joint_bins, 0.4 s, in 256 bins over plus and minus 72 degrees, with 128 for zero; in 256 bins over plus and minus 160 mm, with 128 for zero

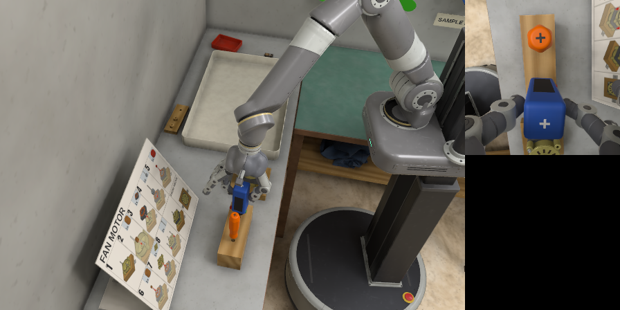R joints -10 30 19 109 -25 44 41, 541 238 196, 6 6 -100, 96 -28 5, 42, tips 0 -33 176, 30 95 176, 0 32 178, -30 95 177. Torso joints 854. Camera 572 1062 1255, 0 -67 -74, -100 -4 3

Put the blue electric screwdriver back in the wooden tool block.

128 128 128 128 128 128 128 107 128 122 129 128 145 117 128 134 128 128 144 117 128
